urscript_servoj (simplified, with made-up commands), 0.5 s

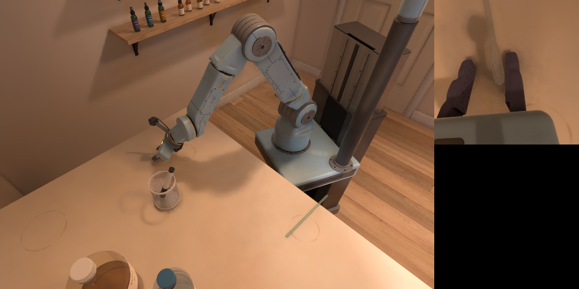R joints -13 28 -9 120 78 -25 144, 608 -20 23, 63 -35 -69, -48 -88 0, 37. Torso joints 415. Base. Camera 556 674 718, -16 -67 -72, -95 30 -6
servoj([-0.2314, 0.4874, -0.1571, 2.0924, 1.3569, -0.4382, 2.5186])
rq_move(124)
set_torso([0.415])
set_base([0.000, 0.000, 0.0000])

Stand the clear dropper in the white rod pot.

servoj([-0.2168, 0.5064, -0.1399, 2.0983, 1.3060, -0.4542, 2.5804])
set_base([0.000, 0.000, -0.0001])
